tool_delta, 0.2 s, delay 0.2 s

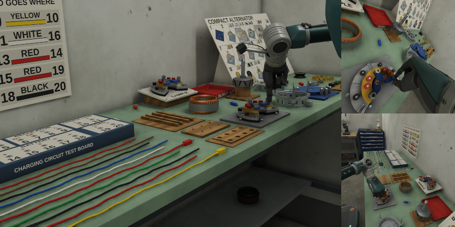R 309 311 1287, 0 100 -1, 22 1 98, 0, tips 15 37 124, 16 58 125, 7 45 63, -10 43 56, -22 42 51. Base. Camera 368, -1 27 96, 100 4 0

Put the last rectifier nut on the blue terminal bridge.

R506500496500500486500t500499500i500501500m500500500r500500500l501499501 B500500500
